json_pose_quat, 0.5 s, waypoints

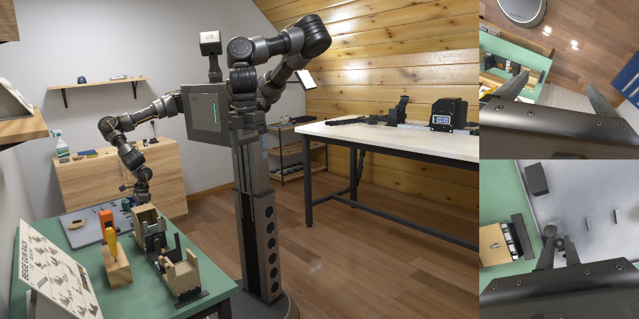R 436 -205 895, 26 -4 -97, -17 -99 0, 20. L 354 513 1282, 0 0 -100, 0 100 0, 110. Base. Camera 995 1217 1527, -62 -73 -27, -74 67 -9
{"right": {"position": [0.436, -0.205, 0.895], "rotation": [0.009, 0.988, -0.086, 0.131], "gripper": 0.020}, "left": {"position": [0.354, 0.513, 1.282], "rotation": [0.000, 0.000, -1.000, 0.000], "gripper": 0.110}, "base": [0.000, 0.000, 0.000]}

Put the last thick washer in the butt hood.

{"right": {"position": [0.442, -0.188, 0.998], "rotation": [0.000, 0.993, 0.015, 0.120], "gripper": 0.014}, "left": {"position": [0.353, 0.513, 1.282]}}
